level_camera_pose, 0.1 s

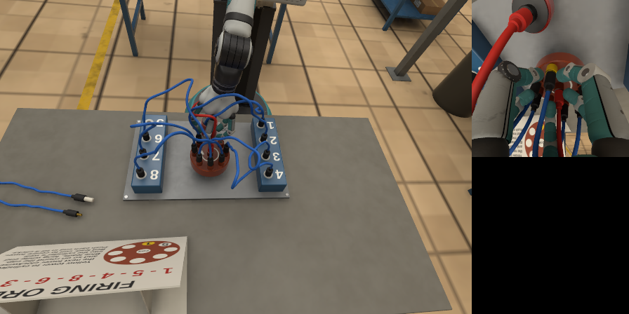R 0 602 474, -15 98 -13, 36 -7 -93, 43, tips 0 -28 146, 25 -8 146, 16 22 146, -20 27 147, -31 -10 146. Base. Camera 1537, 10 84 54, 99 -12 0
R500650368485598487536493407043t500500500i500500500m500500500r500500500l500500500 B500500500

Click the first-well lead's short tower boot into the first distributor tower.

R500650368486598488536494407012t500514494i482506491m489484491r513483491l521506491
